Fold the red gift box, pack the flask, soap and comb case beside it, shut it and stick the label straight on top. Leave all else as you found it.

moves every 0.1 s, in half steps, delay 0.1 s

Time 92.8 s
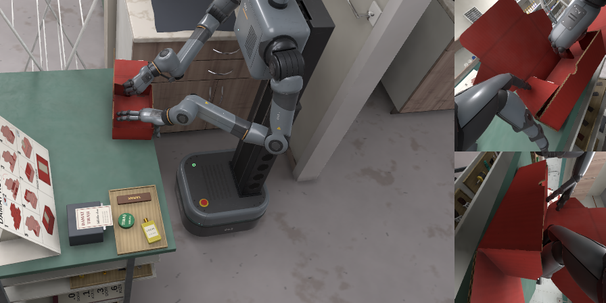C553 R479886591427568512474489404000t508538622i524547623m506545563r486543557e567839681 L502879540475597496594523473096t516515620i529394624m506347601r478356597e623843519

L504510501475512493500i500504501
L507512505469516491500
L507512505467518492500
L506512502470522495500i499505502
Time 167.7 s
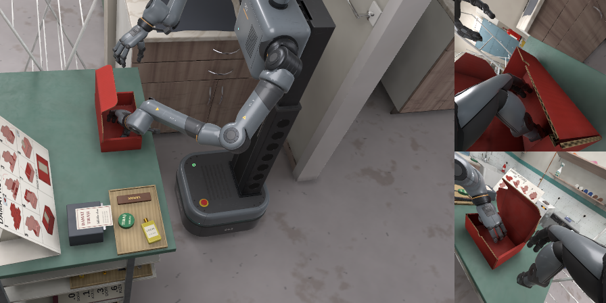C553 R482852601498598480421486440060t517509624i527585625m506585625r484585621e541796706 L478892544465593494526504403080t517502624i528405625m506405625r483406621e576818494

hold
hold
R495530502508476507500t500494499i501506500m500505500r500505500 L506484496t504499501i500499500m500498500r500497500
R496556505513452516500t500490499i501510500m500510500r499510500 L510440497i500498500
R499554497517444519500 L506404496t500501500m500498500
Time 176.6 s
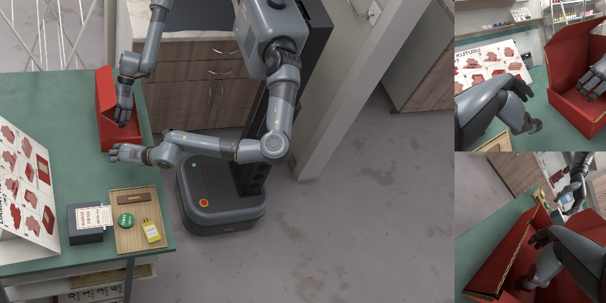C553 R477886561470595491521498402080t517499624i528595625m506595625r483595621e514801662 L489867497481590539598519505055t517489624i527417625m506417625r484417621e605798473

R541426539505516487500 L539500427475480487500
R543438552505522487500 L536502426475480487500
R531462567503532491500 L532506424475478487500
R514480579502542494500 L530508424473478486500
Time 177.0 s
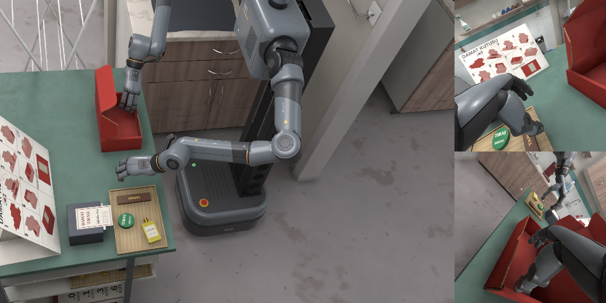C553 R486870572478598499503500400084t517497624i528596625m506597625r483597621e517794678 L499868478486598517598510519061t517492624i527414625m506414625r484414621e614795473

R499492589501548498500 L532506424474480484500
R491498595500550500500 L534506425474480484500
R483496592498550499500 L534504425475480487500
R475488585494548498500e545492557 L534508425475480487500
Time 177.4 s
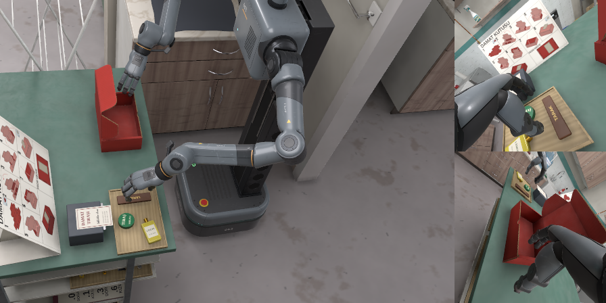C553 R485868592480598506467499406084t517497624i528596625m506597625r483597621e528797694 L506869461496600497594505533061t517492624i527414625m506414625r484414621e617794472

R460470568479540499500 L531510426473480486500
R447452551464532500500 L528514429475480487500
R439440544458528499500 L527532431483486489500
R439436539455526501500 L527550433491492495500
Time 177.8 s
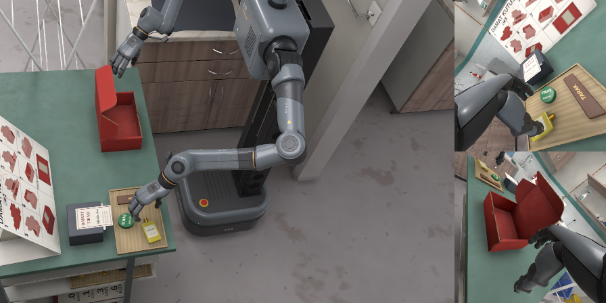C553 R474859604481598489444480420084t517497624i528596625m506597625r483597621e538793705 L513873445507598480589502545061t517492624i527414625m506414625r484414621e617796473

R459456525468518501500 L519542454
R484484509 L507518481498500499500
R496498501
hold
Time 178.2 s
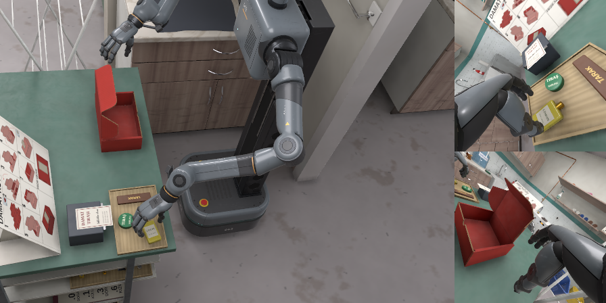C553 R469853606480595477438469428084t517497624i528596625m506597625r483597621e542793708 L516878439509597479589502546061t517492624i527414625m506414625r484414621e617799474

hold
hold
hold
L503498503
L505496504
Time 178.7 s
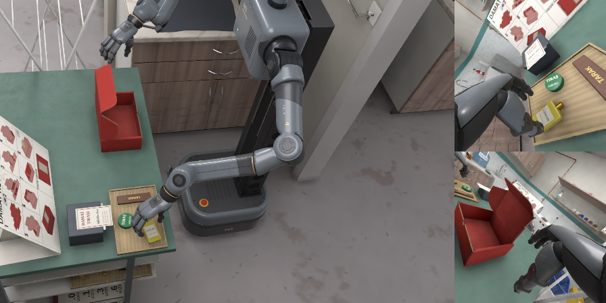C553 R469853606479595477438469428084t517497624i528596625m506597625r483597621e542794708 L516878439509597479589502546061t517492624i527414625m506414625r484414621e617798474

hold
hold
hold
L507520492500502500500
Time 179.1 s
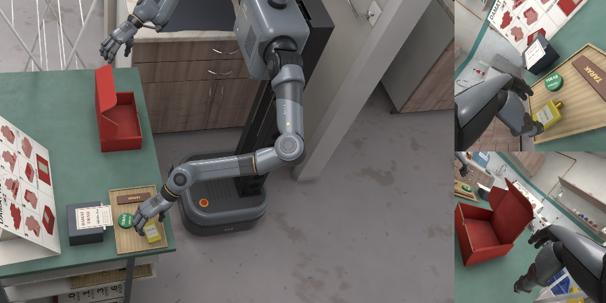C553 R469853606479595477438469428084t517497624i528596625m506597625r483597621e542794708 L516878440508597479589502546061t517492624i527414625m506414625r484414621e617798474

L514540486
L516546487501502503500
L510542489501504503500
L507538494
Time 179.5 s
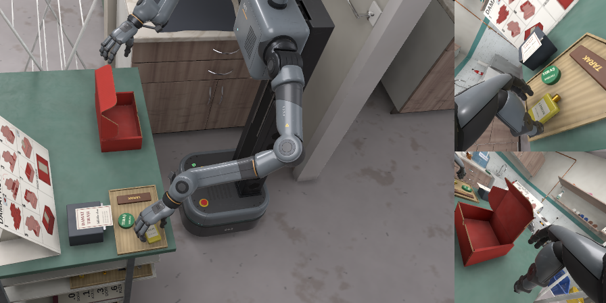C553 R469853606479595477438469428084t517497624i528596625m506597625r483597621e542794708 L519887437507598479590503544061t517492624i527414625m506414625r484414621e618802475

L501532498
L499518502
L502510501
hold
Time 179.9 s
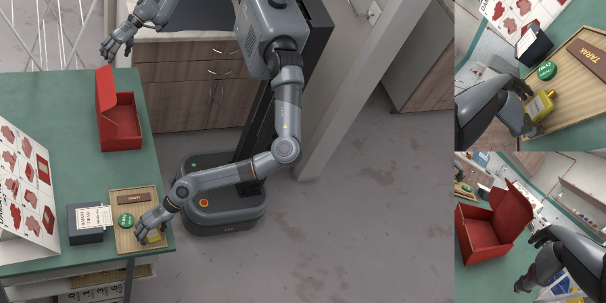C553 R469853607479595477438469428084t517497624i528596625m506597625r483597621e542794708 L519890437507598479590502543062t516493623i527414625m506414625r484414621e617805476

hold
Lt502495500i500502500m500503500r500503500
Lt501493500i500504500m500505500r500505500
Lm500505500
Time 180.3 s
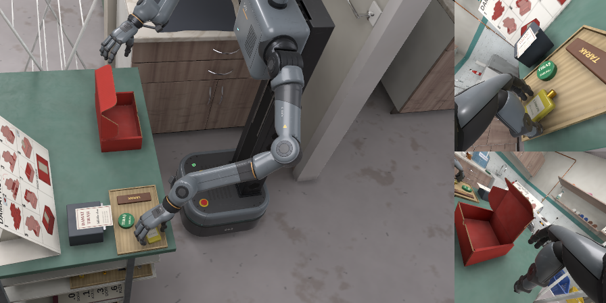C553 R469853607479595477438469428084t517497624i528596625m506597625r483597621e542794708 L519890437508598479590502543061t515493623i527415625m506415625r484415621e616805476

Li500505500m500505500r500505500
Li500505500m500505500r500505500
Li500505500m500505500r500505500
Lt502499501i500505500m500505500r500505500
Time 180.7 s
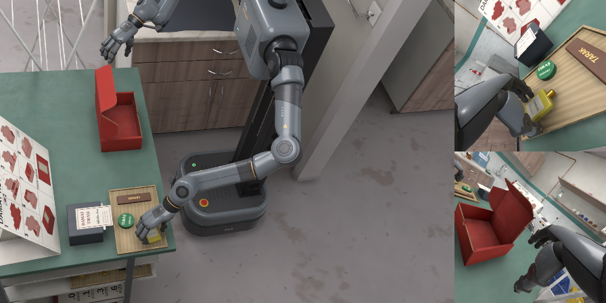C553 R469853607479595477438469428084t517497624i528596625m506597625r483597621e542794708 L519890437508598480590502543053t515492623i526422625m506423625r485422621e616805476

Li499505500m500505500r500505500
Li499506500m500505500r500505500
Lt502499500i499506500m500505500r500505500
Lt502500500i499506500m500505500r500505500
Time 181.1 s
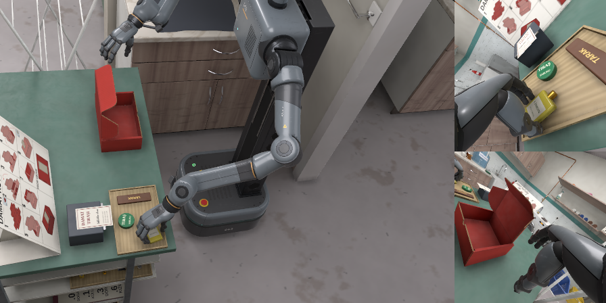C553 R469853607479595477438469428084t517497624i528596625m506597625r483597621e542794708 L519890437508598479590502543048t515493624i526428625m506429625r485428621e616805476

Li499506500m500505500r500505500
Li500501500m500506500r500505500
Lt502494500i500503499m500501499r501506500
Lt502486500i499506498m500502499
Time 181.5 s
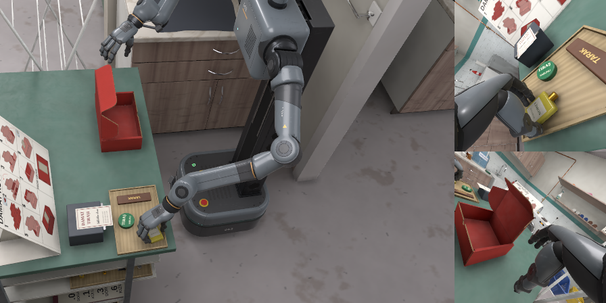C553 R469853607479595477438469428084t517497624i528596625m506597625r483597621e542794708 L519890437508598479590502543045t515494623i525431625m506433625r486434621e616805476

Lt502478498i499511497m500503498
Lt503476498i499511497m500505498
Lt503476497i499513497m500507498r500502500
Lt503476497m500508498r500503500
Lr500502500
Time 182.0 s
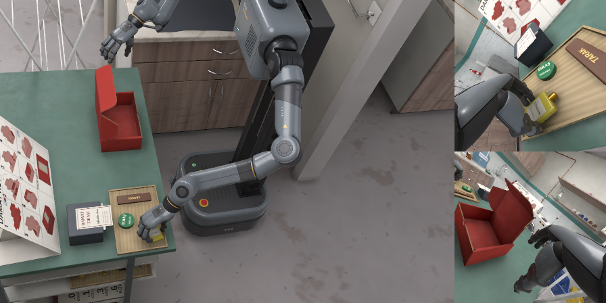C553 R469853607479595477438469428084t517497624i528596625m506597625r483597621e542794708 L519890437508598479590502543043t515491623i525433625m506433625r486439621e616805476

hold
L501506496
L501494496
L501474498e508476490
L500442500t503480498i499512497m500507498e512454483
L500422506t503483499i499511497m500506498e515440482
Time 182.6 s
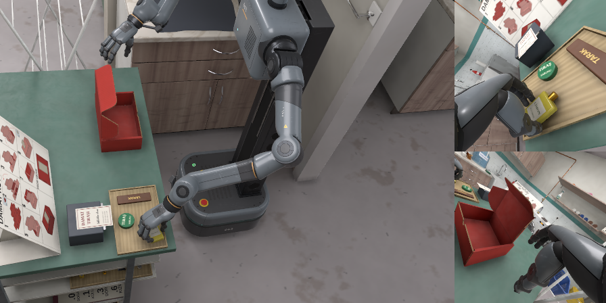C553 R469853606480595477438469428084t517497624i528596625m506597625r483597621e542794708 L519886437507598479590502543042t515491623i525432625m506432625r486439621e618800474

L499426521498506499500t503482499
L495442543501516498500t503480498i499512497m500507498
L488464568501526498500t503477497i499513496
L483482587501536498500t503476497i499514496
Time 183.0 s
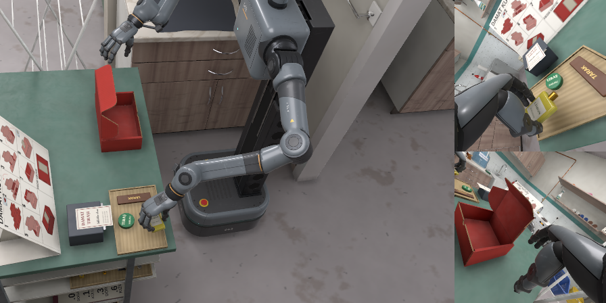C553 R469853607479595477438469428084t517497624i528596625m506597625r483597621e542794708 L518872443506597478593503536043t516491623i525432625m506432625r486439621e621789472

L481494599501542498500m500507497
L479494605503542499500m500508497
L481494606503542499500
L481494606503542499500
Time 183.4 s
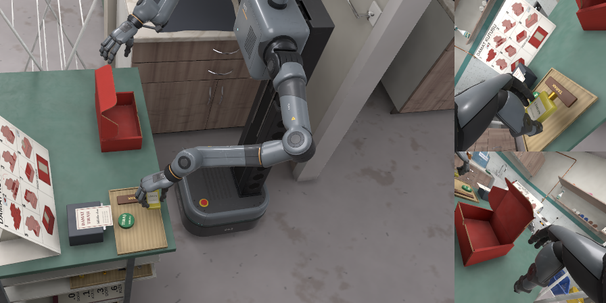C553 R469853606479595477438469428084t517497624i528596625m506597625r483597621e542794708 L513870464500597478600501506042t516491623i525432625m506432625r486439621e620788471

L481494604501542498500
L479494603503542499500
L479496603502540501500
L481496604502540501500
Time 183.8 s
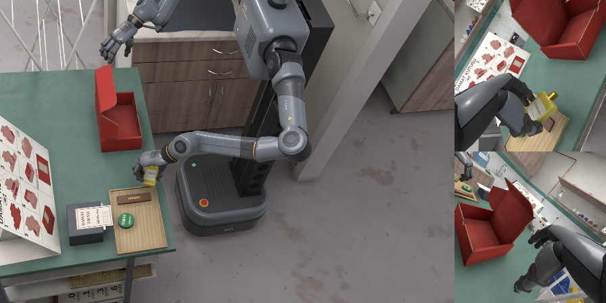C553 R469853606479595477438469428084t517497624i528596625m506597625r483597621e542794708 L509869484495598479598500479042t516491623i525432625m506432625r486439621e617789471

L481494604501542498500t502480498i499512497m500507498e460508500
L478494601501544498500t502482499i499511497m500506498e451506501
L475496597503546499500t502480498i499512497e444506503
L473498592503550499500t502478497i499513496m500507497
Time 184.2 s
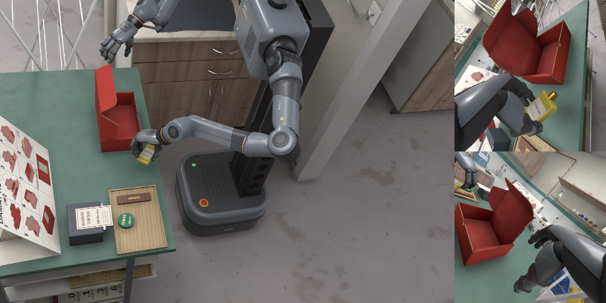C553 R469853606479595477438469428084t517497624i528596625m506597625r483597621e542794708 L503868509489598482584500446043t516491623i525432625m506432625r486439621e605792472

L472496590502552501500t502476497i499514496
L469498585500554500500
L461504577502554501500
L449512569501550503500
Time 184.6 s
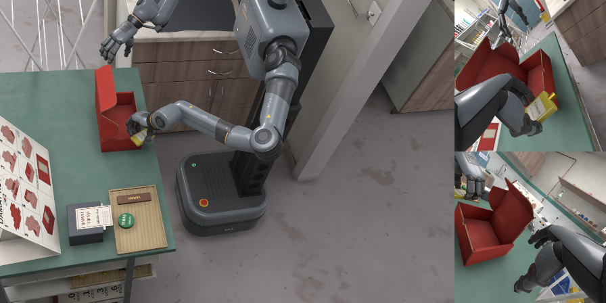C553 R469853606479595477438469428084t517497624i528596625m506597625r483597621e542794708 L496868529483598488557500418042t515491623i525432625m506432625r486439621e590793475

L434524553502544505500
L427530537502536505500
L450520520503522503500
hold
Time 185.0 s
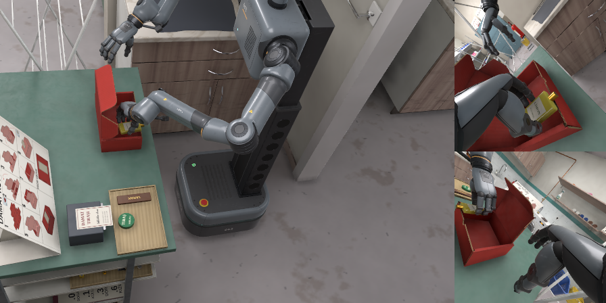C553 R469853607479595477438469428084t517497624i528596625m506597625r483597621e542794708 L482873540478598496530502405042t515491623i525432625m506432624r486439621e574799483

hold
Lt504483499i499511497m500503500
hold
hold
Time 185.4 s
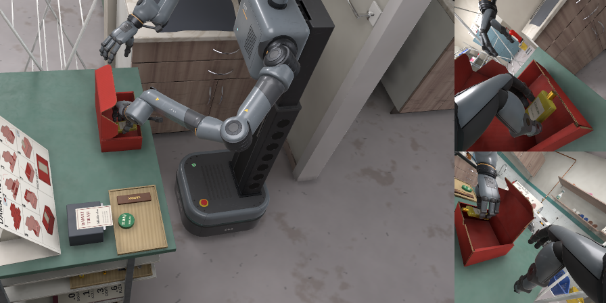C553 R469853606479595477438469428084t517497624i528596625m506597625r483597621e542794708 L482873540478597496528503404041t515490623i525431625m506434624r486439621e574799483

L498502499t502484499i499512497
hold
hold
hold
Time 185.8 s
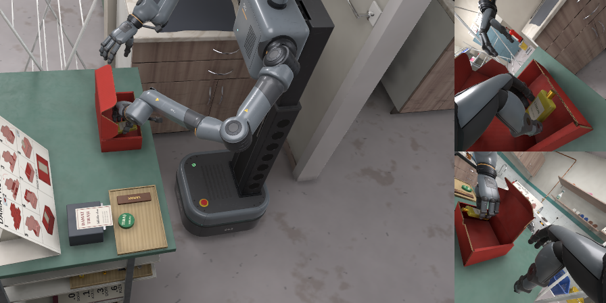C553 R469853606480595477438469428084t517497624i528596625m506597625r483597621e542794708 L482874540478597496528503404041t516490623i526431625m506434624r486439621e574799483

L486504503
L473512505
L475532506
L488552504
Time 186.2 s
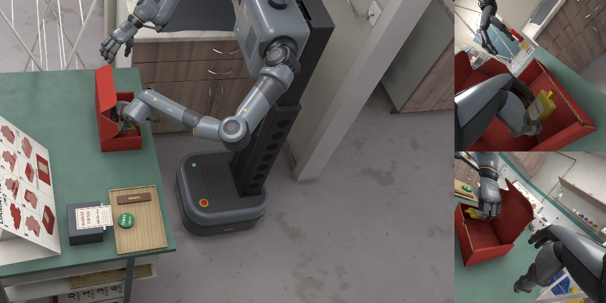C553 R469853606479595477438469428084t517497624i528596625m506597625r483597621e542794708 L478876540478597496528503404041t516490623i526431625m506434624r486439621e571802486

L497560501t502482498i499513496
L500554500499498502500t502480498i499514496m500504499
L500542500t502478498i499515496e495514513
L500532500t502477497i499516496
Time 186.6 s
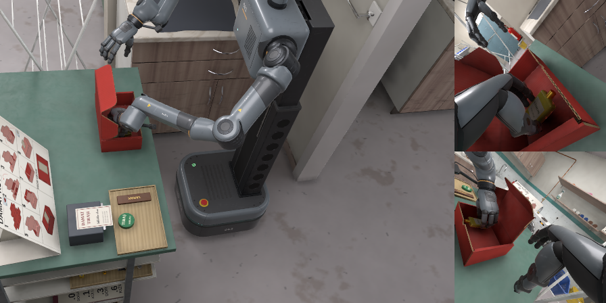C553 R469853606479595477438469428084t517497624i528596625m506597625r483597621e542794708 L477888541478597496529503404041t515490623i526431625m506434624r486439621e569807491

L500518500
hold
hold
hold
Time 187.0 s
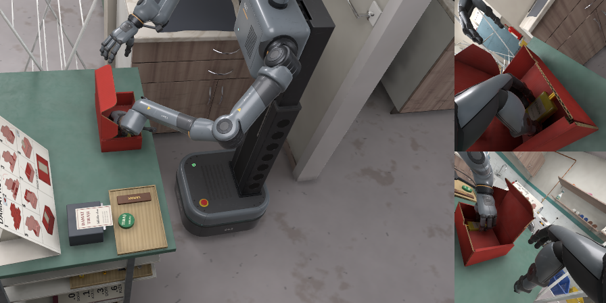C553 R469853607479595477438469428084t517497624i528596625m506597625r483597621e542794708 L477890541476597496529503404041t515490623i525432625m506434623r486439621e569807491

L498502499500500500500
hold
L498502499
hold
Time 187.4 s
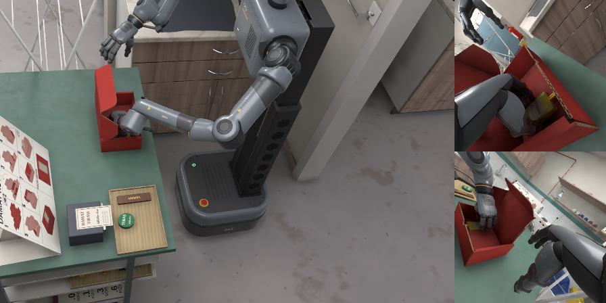C553 R469853606479595477438469428084t517497624i528596625m506597625r483597621e542794708 L477890541476597496529504404041t515490623i525432625m506434624r486439621e569808491

hold
L500500500500500500500
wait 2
Lt504477497
L500500500
hold
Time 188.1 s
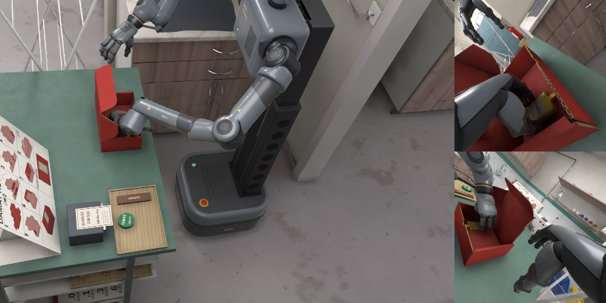C553 R469853606479595477438469428084t517497624i528596625m506597625r483597621e542794708 L477890541476597496529504404041t515490623i525431626m506434624r486439621e569808491

hold
L500500500
Lt503480498i499514496
L502504501t501491500i499507499m500502500
L503510499499500496500t500501500i500499500m500499500
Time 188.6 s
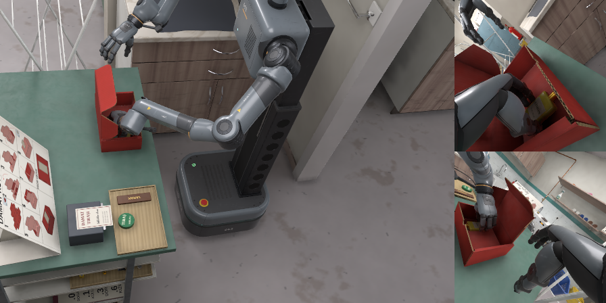C553 R469853607479595477438469428084t517497624i528596625m506597625r483597621e542794708 L477890541476597496529504404041t515490623i525431626m506434624r486439621e569807491

L503510499t500501500r500499500
Lt500501500i500498500m500497501r500498500
Lt500501500i500498500m500496501r500497500
Lt500503500i500496500m500495501r500495500
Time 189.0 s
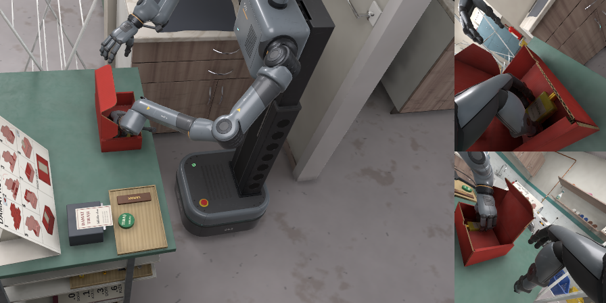C553 R469853607479595477438469428084t517497624i528596625m506597625r483597621e542794708 L477890541477597496529503404045t515493623i526429626m506433624r486438621e569808491

L503506499t501506499i501487499m500488500r499491500
Lt502503500i501489499m500486500r499484500
Lt502499500r498483501
Lt501495500m500495500r499486500
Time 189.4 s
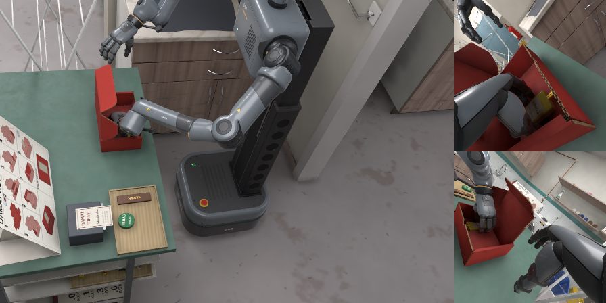C553 R469853606479595477438469428084t517497624i528596625m506597625r483597621e542794708 L478891541478597496529503404060t516497623i527419625m506421624r485430621e569808491

Lt500494500m500499500r499493500
L500496500t500494500m500501500r500498500
Li500501500
L500498500
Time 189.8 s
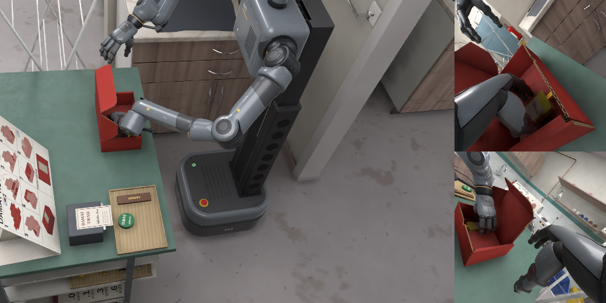C553 R469853606479595477438469428084t517497624i528596625m506597625r483597621e542794708 L478891541478597496529503404057t517491623i527417625m506417624r484417621e569808491

hold
hold
hold
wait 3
L506462502496502505500
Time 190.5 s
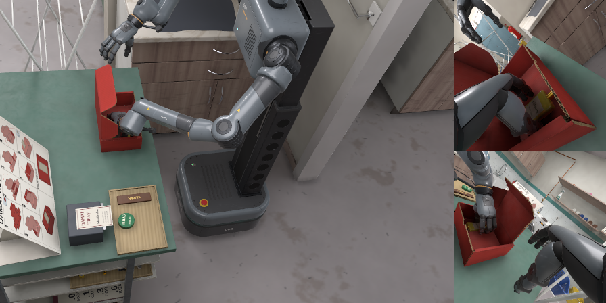C553 R469853606479595477438469428084t517497624i528596625m506597625r483597621e542794708 L478891541478597496529503404056t517489623i527418625m506417624r484417621e569808491

L512426502495502509500
L527418497496500505500
L544430490499500497500
L557438485499500491500
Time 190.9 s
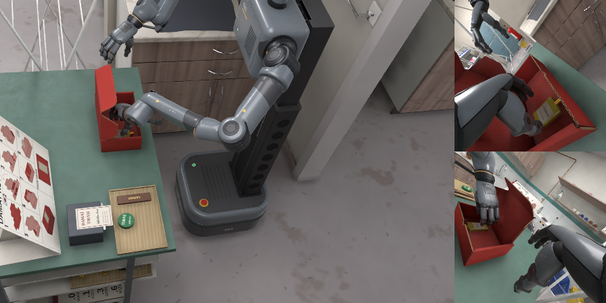C553 R469853607479595477438469428084t517497624i528596625m506597625r483597621e542794708 L483875540474596493528501404055t517489623i527418625m506417624r484417621e575800483

L559446483500500487500
L540468489502500490500
hold
hold
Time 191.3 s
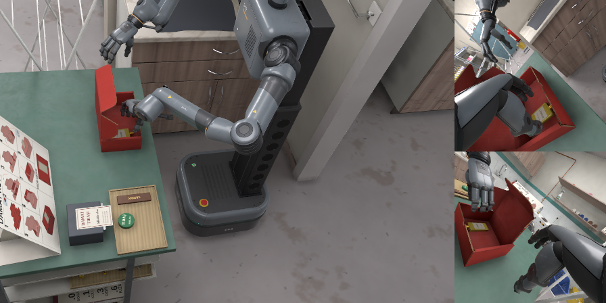C553 R469853606479595477438469428084t517497624i528596625m506597625r483597621e542794708 L491868538479598494529500404055t517489623i527418625m506417624r484417621e581794478

hold
hold
hold
Lt500501500i500499500m500501500
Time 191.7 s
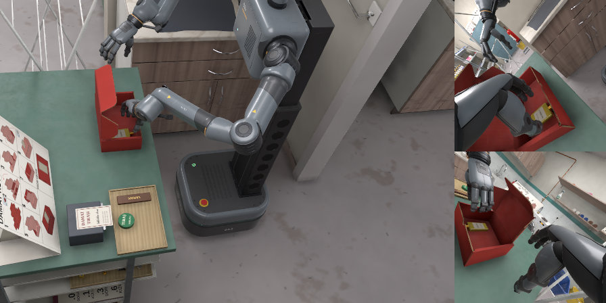C553 R469853606479595477438469428084t517497624i528596625m506597625r483597621e542794708 L491868538480598494529500404055t517489623i527418625m506417624r484417621e581794478

Lt500506501i501493501m500510497r501506499
Lt500514501i501487501m500529481r502526488
Lt501518499i502480499m500535463r503538469
Lt500518498i501487499m500527460r502534455
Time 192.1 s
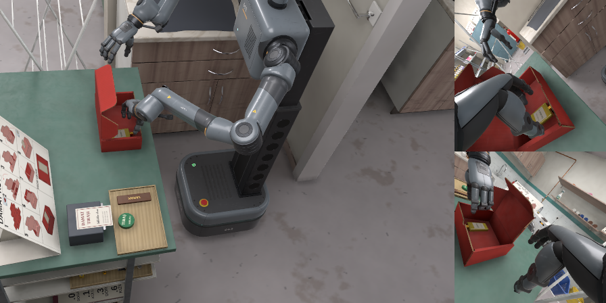C553 R469853606479595477438469428084t517497624i528596625m506597625r483597621e542794708 L491868538480598494529500404059t517499624i528408626m506438613r486435615e581794478

Li501490498r501517459
Lm500503489
Lm500501494r500500491
Lm500500495r500500497
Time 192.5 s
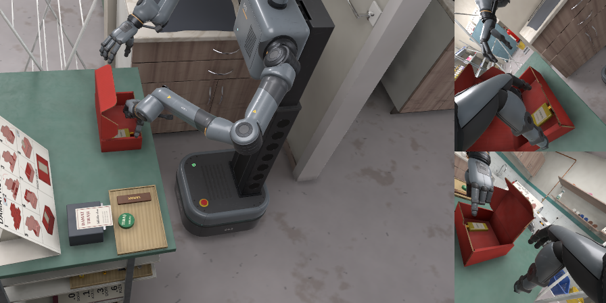C553 R469853606479595477438469428084t517497624i528596625m506597625r483597621e542794708 L491868538480598494529500404071t516513622i529395624m506457579r487460568e581794478

L503498491t500490502i499503501
L509498457500502500500t500488502i499509501
L517500423t500488501i499512501e530474481
L522500406t500490497i499512499
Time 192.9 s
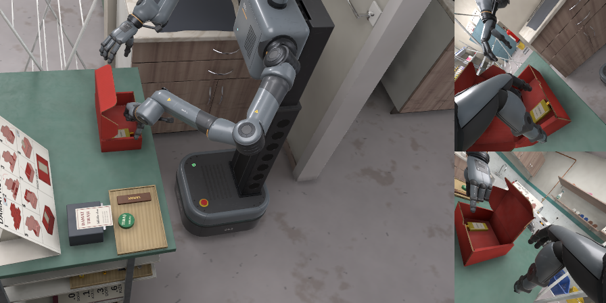C553 R469853607480595477438469428084t517497624i528596625m506597625r483597621e542794708 L493868529480598494528500404055t517502624i528404625m506457575r487460567e584792476

L520500403500502500500t500489492i499510494
L515504406t500487485i499511487
L506508407501502503500t500490490i499509491
L500512406501502504500t501496500i500504499m500500499r500500499
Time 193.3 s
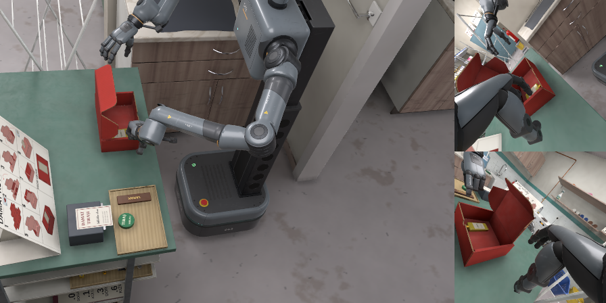C553 R469853606479595477438469428084t517497624i528596625m506597625r483597621e542794708 L496869508479598495526500404032t517487611i527419615m506457575r487460567e591789473

L496514405501502504500t500500498i500500497m500499500r500499500
L495516404501502503500t500500499i500501499
L495516404501504503500t500494497i499506497m500500498r500500498e489512507
L495518409501502504500t500500497i500501497m500501500r500501500e485512507
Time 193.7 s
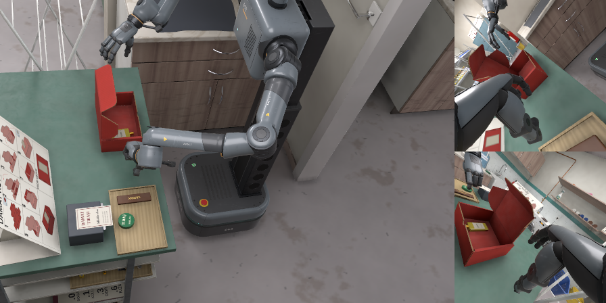C553 R469853606479595477438469428084t517497624i528596625m506597625r483597621e542794708 L496872488476597496524502403030t517485611i527421614m506456574r487459566e591792474

L495522415499502504500t500499500i500501499e479518511
L501540422499502504500t501496499i500504498m500500498r500500499e470530517
L506550432t500501500i500499500m500499500r500500501e467530520
L506536462t500497499i500503499m500500499r500499499
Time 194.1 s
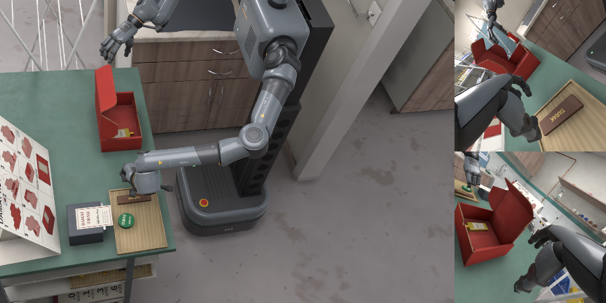C553 R469853607479595477438469428084t517497624i528596625m506597625r483597621e542794708 L496879473474597497523503403025t517482610i526425612m506457573r487460565e587796476

L500512487t500504498i501497497m500500502r500500501
Lt500500499i500501499m500500501
Lt500496499i500504498m500500497r500500498
Lt500502500i500498500m500500501r500500501
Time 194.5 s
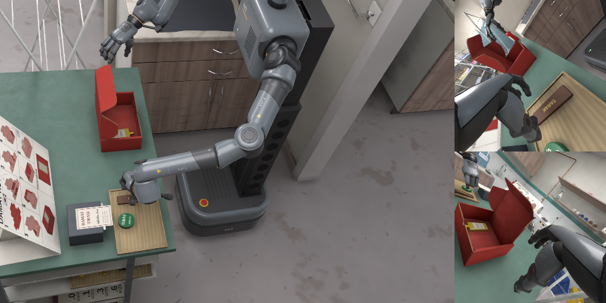C553 R469853607479595477438469428084t517497624i528596625m506597625r483597621e542794708 L496882470474596496523503403026t517483608i527425610m506456574r487460566e584798478

Li500497499r500500501
hold
hold
L509524499
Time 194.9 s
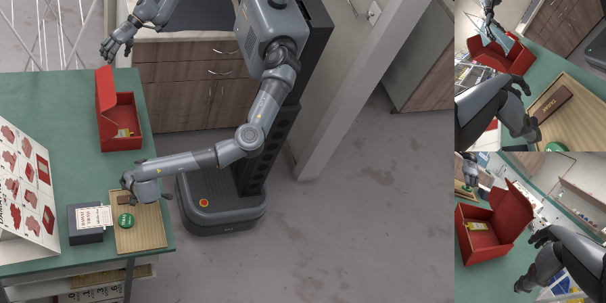C553 R469853606479595477438469428084t517497624i528596625m506597625r483597621e542794708 L496882469474596496523502403029t517485608i527422609m506456575r487460567e584798478

L517546500
L515552501
L504540499
L502524501
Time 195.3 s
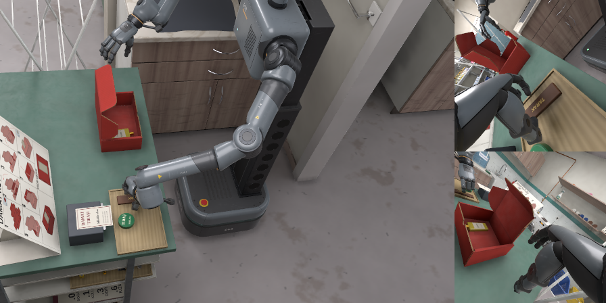C553 R469853606479595477438469428084t517497624i528596625m506597625r483597621e542794708 L499891469474597496523503403030t517486608i527422609m506456575r487460567e583803481

hold
hold
hold
hold
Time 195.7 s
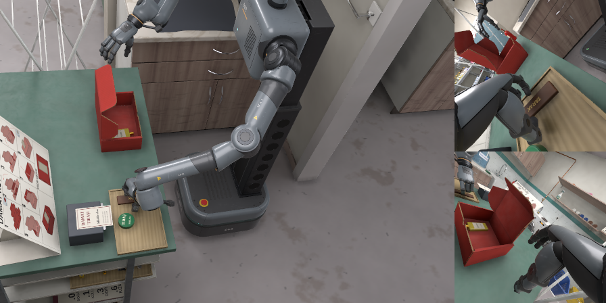C553 R469853607479595477438469428084t517497624i528596625m506597625r483597621e542794708 L499892470474597496523502403030t517486608i527422609m506456575r487460567e583804481

L498504499
L498508499
L500510500
L500510500
